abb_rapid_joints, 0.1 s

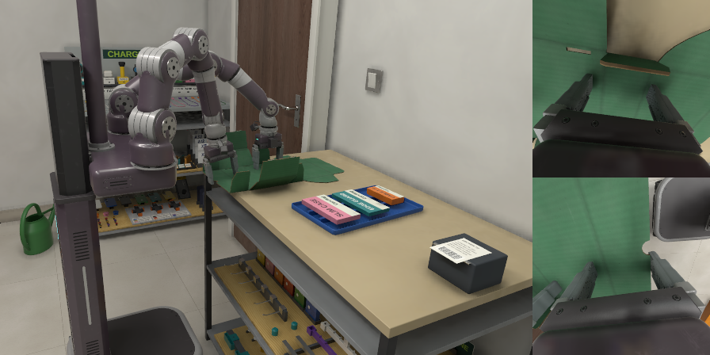R joints -37 13 46 101 -25 13 -31, 351 7 10, 18 2 -98, -98 -5 -18, 89. L joints -15 53 13 66 0 47 -73, 560 58 16, 2 0 -100, 100 4 2, 93. Torso joints 689. Base. Camera -222 -1365 544, 45 83 -34, 88 -47 4
T_ROB_R: MoveAbsJ [-37.4,12.6,46.1,100.7,-25.5,13.1,-30.9], vmax, fine, tool0;
T_ROB_R: g_MoveTo 89.0;
T_ROB_L: MoveAbsJ [-14.7,53.1,12.6,65.6,-0.3,47.3,-73.0], vmax, fine, tool0;
T_ROB_L: g_MoveTo 93.2;
Set_torso [689.4];
Set_base [0.0,0.0,0.0];

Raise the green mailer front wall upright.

T_ROB_R: MoveAbsJ [-36.4,15.2,38.3,104.1,-14.4,16.1,-42.7], vmax, fine, tool0;
T_ROB_R: g_MoveTo 76.3;
T_ROB_L: MoveAbsJ [-14.8,52.9,13.5,66.5,-0.8,44.9,-72.6], vmax, fine, tool0;
T_ROB_L: g_MoveTo 93.9;
